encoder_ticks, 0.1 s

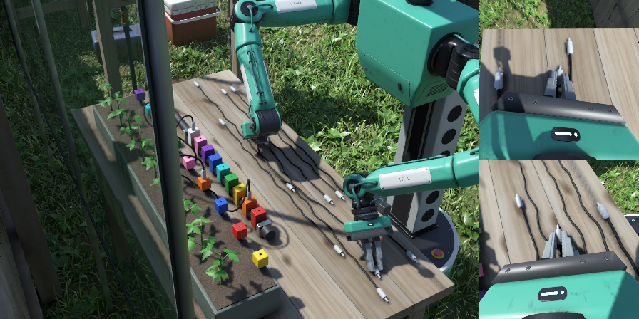R joints 93 13 -123 92 93 -102 1, 524 -168 16, -17 -69 -71, -97 25 -1, 11. L joints 92 61 -123 111 45 -92 -44, 534 490 16, 19 68 -71, 96 -26 0, 11. Torso joints 591. Base. Camera 1281 1196 1123, -36 -70 -61, -88 47 -1
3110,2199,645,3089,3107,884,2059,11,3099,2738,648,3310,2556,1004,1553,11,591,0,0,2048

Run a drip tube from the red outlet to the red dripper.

3130,2208,660,3104,3118,870,2058,0,3114,2747,659,3322,2567,990,1544,0,591,0,0,2048
